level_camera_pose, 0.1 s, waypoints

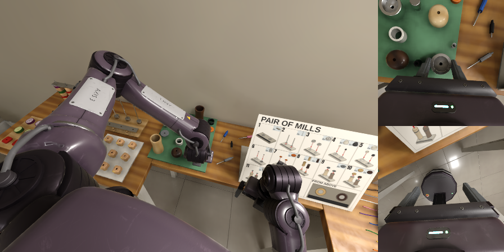R 221 587 155, 0 100 0, 84 0 -55, 110. L 48 642 371, 10 89 44, 97 0 -22, 50. Base. Head 33 49. Camera 677, 0 76 65, 100 0 0
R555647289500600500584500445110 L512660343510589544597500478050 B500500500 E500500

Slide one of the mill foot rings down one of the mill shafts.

L513648345510589544597500478042 E498501
